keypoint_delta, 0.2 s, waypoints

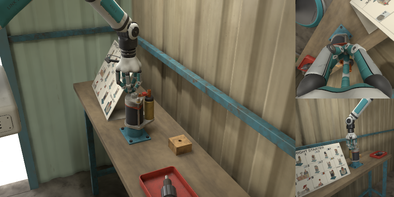R -77 557 1180, 0 100 -1, 97 0 23, 8, tips 0 -10 145, 7 -9 146, 13 1 144, -2 13 145, -10 3 144. Camera 757, 0 45 89, 100 0 0

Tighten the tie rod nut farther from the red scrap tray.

R502498501499499528499499478t500518487i475514479m471495485r509472480l530491480
